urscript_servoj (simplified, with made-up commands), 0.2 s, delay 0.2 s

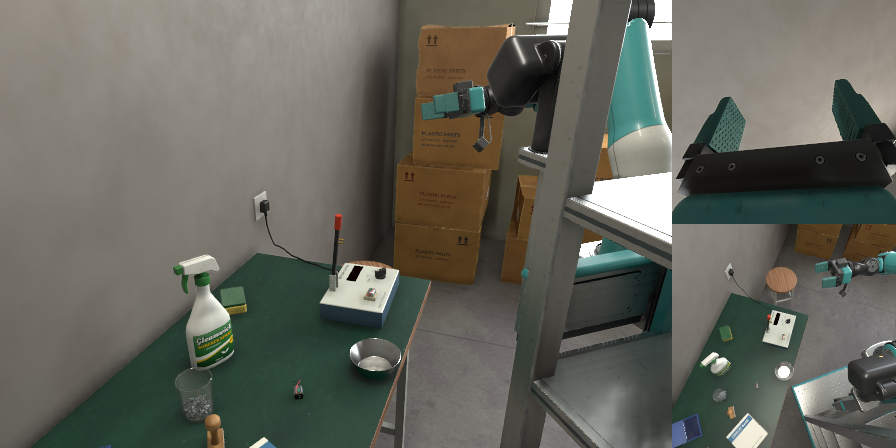R joints 5 20 120 -82 0 148, 607 128 1180, 18 98 -10, -93 20 30, 94. Torso joints 644. Camera -369 656 1355, 88 -27 -39, -29 -96 -1
servoj([0.0909, 0.3423, 2.0931, -1.4352, 0.0000, 2.5903])
rq_move(0)
set_torso([0.644])

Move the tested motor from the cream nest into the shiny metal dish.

servoj([0.0912, 0.3371, 2.0870, -1.4356, 0.0017, 2.6005])
set_torso([0.627])
